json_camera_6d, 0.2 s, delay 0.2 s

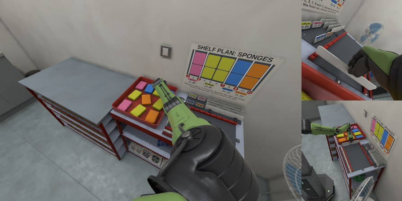R 169 62 850, 10 80 60, 88 21 -42, 0, tips 15 41 124, 23 54 125, 6 54 126, -10 43 56. Base. Head -49 46. Camera 723, 0 -70 -72
{"arm": {"position": [0.169, 0.062, 0.850], "rotation": [0.461, -0.570, 0.680, 0.882, 0.206, -0.425], "gripper": 0.000, "thumb": [0.015, 0.041, 0.124], "index": [0.023, 0.054, 0.125], "middle": [0.006, 0.054, 0.126], "ring": [-0.010, 0.043, 0.056]}, "base": [0.000, 0.000, 0.000], "head": [-0.851, 0.798]}

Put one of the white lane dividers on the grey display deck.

{"arm": {"position": [0.170, 0.067, 0.855], "rotation": [0.438, -0.599, 0.670, 0.891, 0.193, -0.410], "gripper": 0.000, "thumb": [0.016, 0.053, 0.119], "index": [0.022, 0.048, 0.123], "middle": [0.006, 0.047, 0.123], "ring": [-0.010, 0.043, 0.056]}, "base": [0.000, 0.000, 0.000], "head": [-0.850, 0.798]}
